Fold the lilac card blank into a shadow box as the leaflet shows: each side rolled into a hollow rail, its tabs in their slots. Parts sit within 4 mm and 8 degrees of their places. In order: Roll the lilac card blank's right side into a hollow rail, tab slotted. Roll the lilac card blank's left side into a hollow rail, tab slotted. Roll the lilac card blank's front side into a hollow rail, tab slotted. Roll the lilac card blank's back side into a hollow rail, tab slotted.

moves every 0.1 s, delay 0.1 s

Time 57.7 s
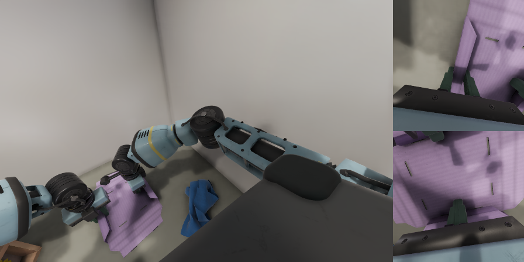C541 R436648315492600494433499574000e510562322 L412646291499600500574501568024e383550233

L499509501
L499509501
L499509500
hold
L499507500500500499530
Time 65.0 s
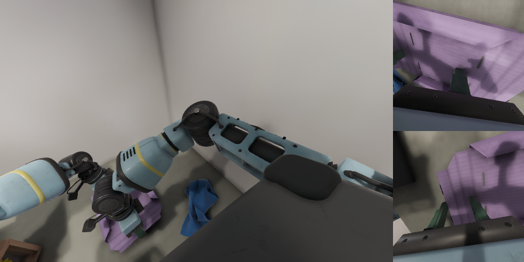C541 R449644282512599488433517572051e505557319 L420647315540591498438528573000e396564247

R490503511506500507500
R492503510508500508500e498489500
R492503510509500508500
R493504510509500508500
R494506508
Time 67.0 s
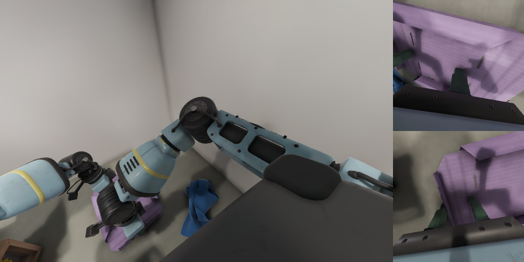C541 R447647283499600501432498573051e505553319 L420647315541591498438529573000e397564247

R492493510
R490495512502501502500
R488497515504501504500
R486500517
R486503517504500504500
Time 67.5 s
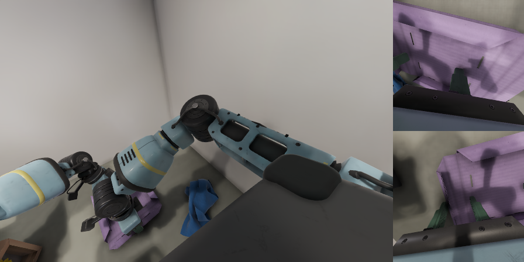C541 R445643285499600501432499573052e504552319 L419647316540592500438527574000e396564247

R487504516506500506500
R486504517507500507507
R485505518507501507500
R489508515
R497513506
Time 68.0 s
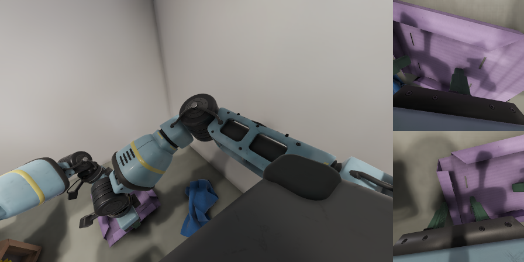C541 R441643289494600506432491573051e504551319 L419647316539592500438526574000e397564246

R504514497501500501500e498503499
R510516491498500498500
R512519489496500496500
R507521494496500496500
R499516503498500499500
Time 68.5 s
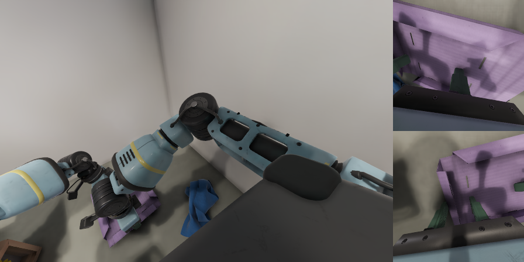C541 R445645286498600502432497573051e504553318 L419646316540592501438526574000e396564246

R495507507500500501500
R494502509503500502500
R493496509505500504500
R494492508507500507497
R495488507509500509500
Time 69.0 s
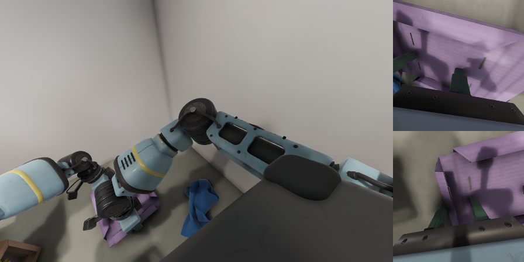C541 R444646287496600505432493573051e504552318 L420646316540592500438527574000e397564246

R494486507509500509500e499481499
R492489509507500507500e498485498
R491494510504500504500
R500501500498500498500
R510507490492500492500
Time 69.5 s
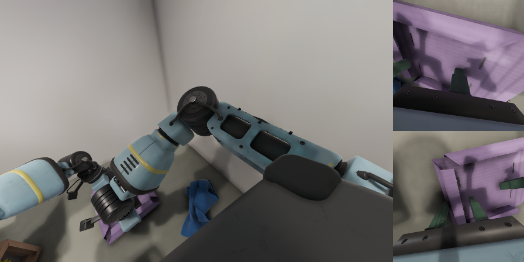C541 R441641290485598516434478572049e504546318 L419646316540592500438527574000e397564246

R510516490490500490500
R505520496492500492503
R498512502496500497500
R493499506501500502500
R494491507506500506500
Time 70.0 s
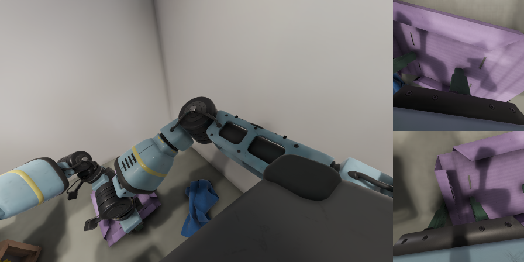C541 R444647287496600504432494573051e504552318 L420646316540592500438527574000e397564246

R496488505510500509500e498480498
R496488505509500508500
R494491506506500506497
R493495507503500503500
R492498508502500502492
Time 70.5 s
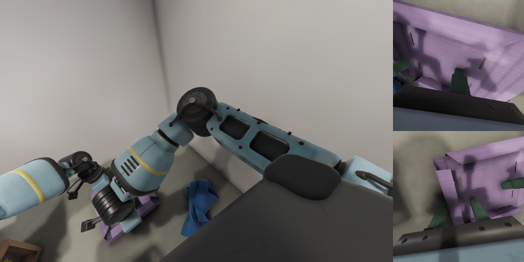C541 R442642290484597517434477571049e504546318 L419647316540592500438527574000e397564246

R495500506502500502500
R498503502502500502491
R500506501497500498500
R500509500492500492496
R499510501490500490500
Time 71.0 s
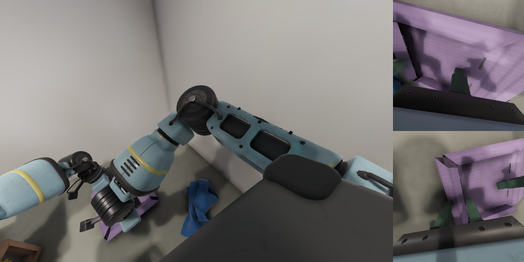C541 R441641290486598515433480572031e504547318 L419647316540592500438527574000e397564246

R499510501490500491497
R498509502492500494500
R497508503494501496496e498508499
R496507504496501497500
R495506505499500499495
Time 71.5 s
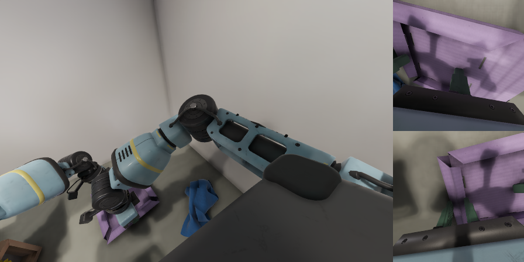C541 R442643289501600499432501573027e503552318 L419647316539592500438526574000e396564246

R495507506500500501500
R495509506
R495510506
R495511506
R494511506
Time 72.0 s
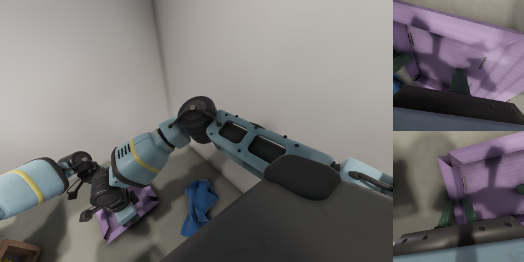C541 R442644289503600497432504573024e503553318 L419647316539592501438526574000e396564246

R494510507503501503500
R494510508
R494509508503500503500
R494508508
R494508508
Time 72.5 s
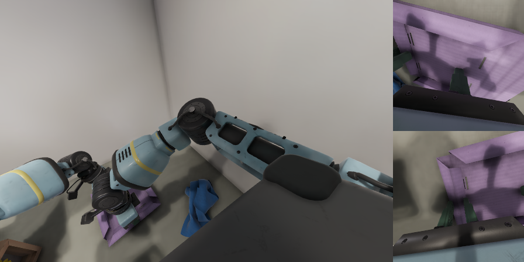C541 R443646288502600498432503573024e503553317 L419646316539592501438526574000e396564246

R495508508
R496508507
R497507505
R498507504
hold
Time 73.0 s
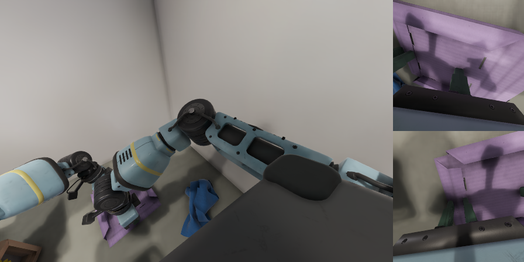C541 R442647289501600499432501573022e503554317 L419646316540592500438527574000e397564246

R498506504501500501532
R498500504
R498493504500500500533
R498483503
R499479502
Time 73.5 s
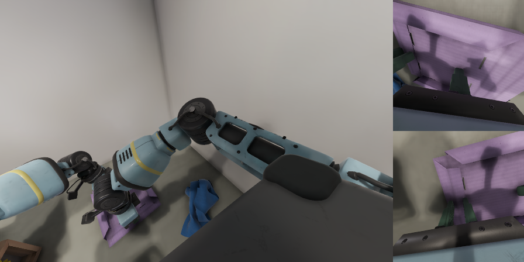C541 R442644289500600500432500573029e504552318 L420646316540592500438527574000e397564246

R500485500
hold
hold
R499501501
hold
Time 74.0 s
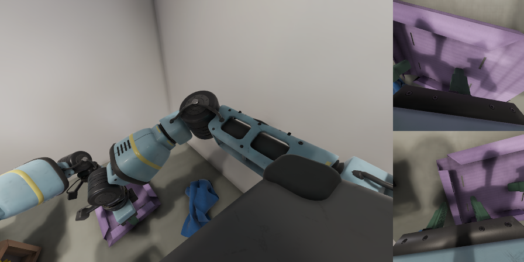C541 R442639289500600500432500573055e505549318 L420646316540592500438527574000e397564246

hold
hold
hold
R500501500
R500502499
hold
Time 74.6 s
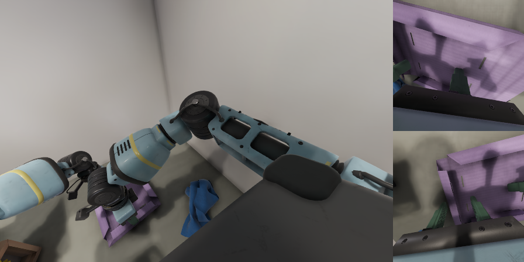C541 R442639289500600500432500573055e505549318 L420646316540592500438527574000e397564246

hold
hold
R503500499 L504517497
R506500497500500500497e501494501 L503516499
R506506496 L502516500
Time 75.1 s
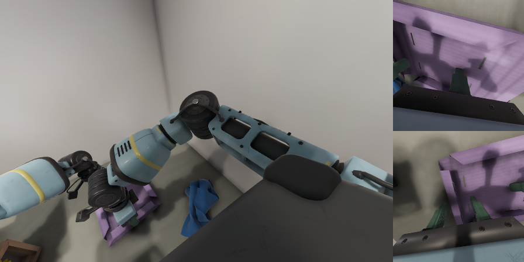C541 R443639288500600500432500573052e505548319 L419646316540592499438528573000e398564247

R504512497
R501516499502500502500
R499516502504500503500
R498515503502500502500
R497512503500500501497
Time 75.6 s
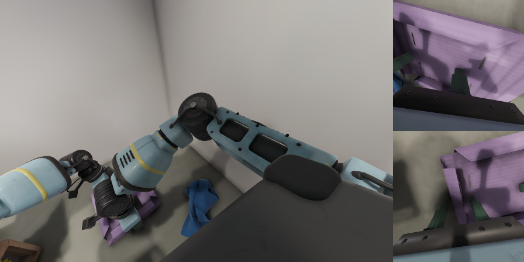C541 R444646287497600504432495573052e504551318 L419646316541591498438529573000e398565248

R498508503499500499500
R498505503498500498500
R497503504
R496501506500500501500
R495496506504500503500
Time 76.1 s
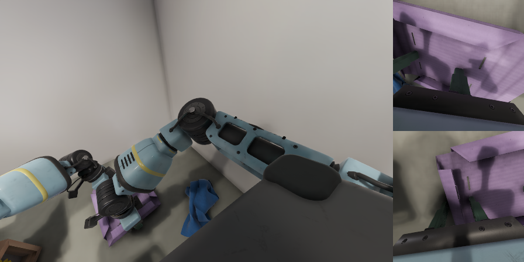C541 R443648288497600502432496573049e504553318 L419646316541591498438529573000e398565248

R496490505506500505500e499484499
R495487505508500508500e499480499
R493487508508500509500e499482499
R491491511507500507497
R491495511504500503510
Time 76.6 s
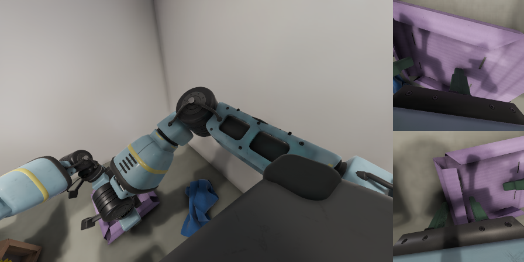C541 R441642291485598515433479572048e503545318 L419647317541591498438529573000e398565248

R499502502498500498500
R509507491493500493500
R510507490493500494500
hold
R499501501499500500490
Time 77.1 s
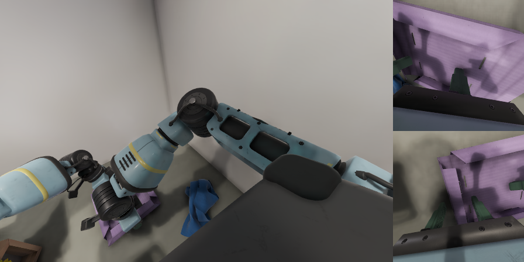C541 R443643288491599509432488573060e504547318 L419647316541591498438529573000e398565248

R499501502500500500500
hold
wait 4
R499502503
hold
R499502503
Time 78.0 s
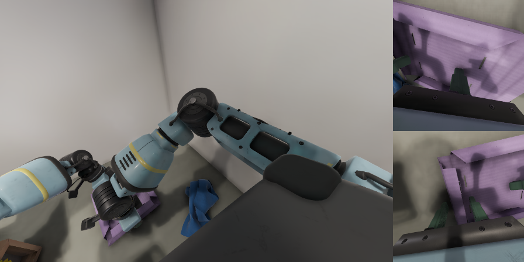C541 R443643288491599509432487573050e504547318 L419647316541591498438529573000e398565248

hold
hold
R498511501496500496500
R497519501493500494500
R495513504496500497500
R493501508502500501500
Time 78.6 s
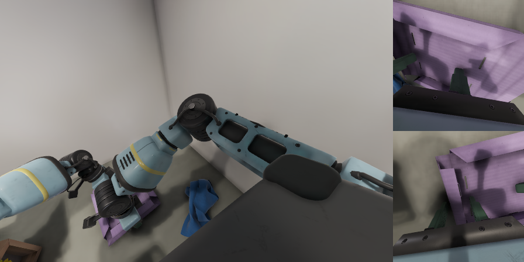C541 R443648289496600503432495573050e503553318 L419647316541591498438529573000e398565248

R494493508505500505500e498487499
R494491507507500507500
R493491508507500507497
R493492509506500505500
R492495510
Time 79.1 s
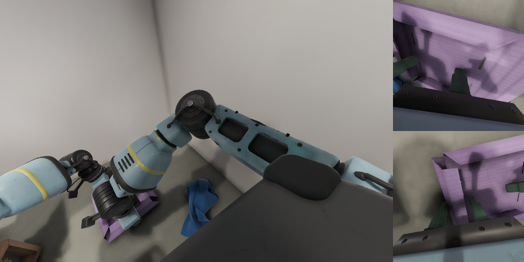C541 R441644291488598513433482572048e503547317 L419647316541591498438529573000e398565248

R493498509502500502494
hold
R498502503500500500491
R500503502497500498500
R500504501495500495496
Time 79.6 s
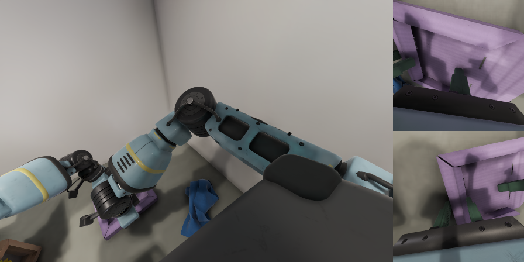C541 R439643292487598514433481572035e503547317 L419647316541591498438529573000e398565248

R500505501493501494500
R500506501492500493496
R500505502492500494500
R499504502494500495497
R498503503496500497500
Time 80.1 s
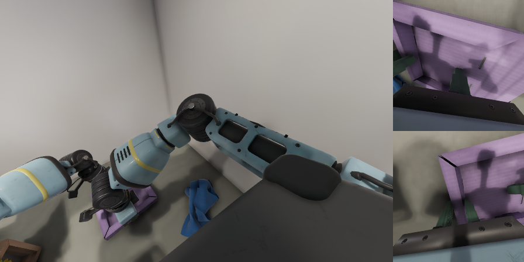C541 R440644291498600501432498573026e503552318 L419647316541591498438529573000e398565248

R498504504498500498495
R498505504
R499506503
R499508503
R499509503
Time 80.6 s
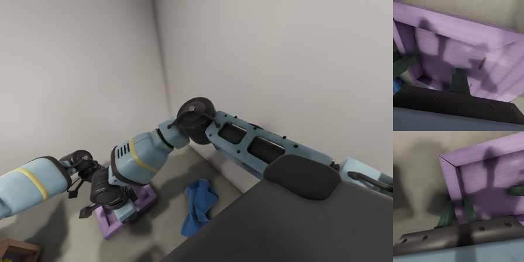C541 R440644292500600499432501574025e503553317 L419647317540591498438529573000e398565248

R499510503501500500500
R499511503e497501497
R499512502
R500512502
R500513502
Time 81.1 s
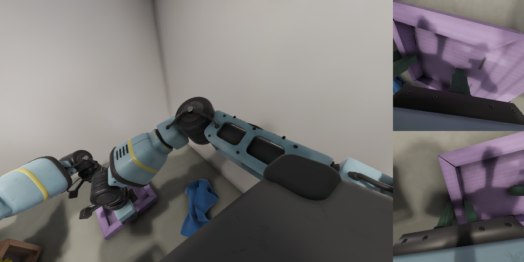C541 R440645291501600500432501574024e502553317 L419647317540591498438529573000e398565248

R499512503
R500509503
R500508502
R500508502
R501508502
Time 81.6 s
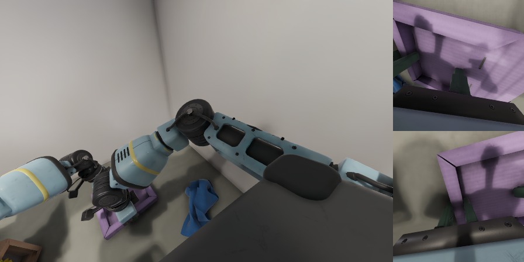C541 R440647291500600500432500574024e502554317 L419647317541591498438529573000e398565248

R501508502
R501507502500500500530
R500501502
R499492503500500500528
R498481503
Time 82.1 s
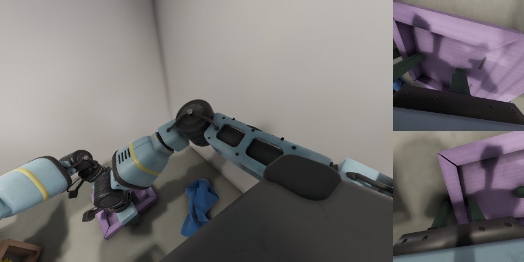C541 R440646291500600500432500574055e503553317 L419647316541591498438529573000e398565248

R500477501
R500485501
hold
hold
hold
R499499502500504501497 L502505500
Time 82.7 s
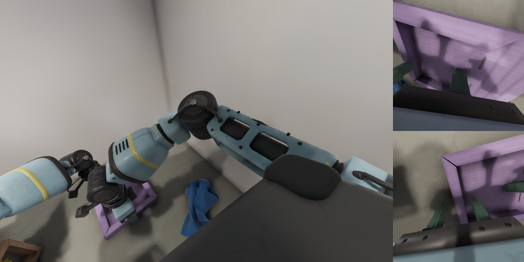C541 R440639291500600500432500574056e504549318 L419647316541591498438529573000e398565248

R498497502500510502488e501493501 L502494500501500500510
R496496504500521504500 L500488502501500500509
R494497505500530507489 L497486504501500500514
R492500507500537508500e503495502 L497489504500501500500
R491502509499540509489e501496500 L497492504500501500507
